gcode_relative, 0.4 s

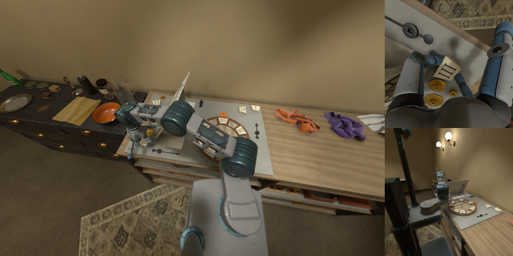R 341 536 861, 0 0 -100, 29 96 0, 46, tips 0 -32 157, 118 0 143, 0 33 157, -118 0 143. Base. Head 10 55. Camera 11 175 1557, 57 9 -82, 17 -99 0

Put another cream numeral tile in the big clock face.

G91 G1 X5.0 Y-27.1 Z71.8 A0.7 B-0.5 C0.5 S30.5
M100 (index) -9.5 0.0 6.6
M100 (ring) 3.5 0.0 3.0
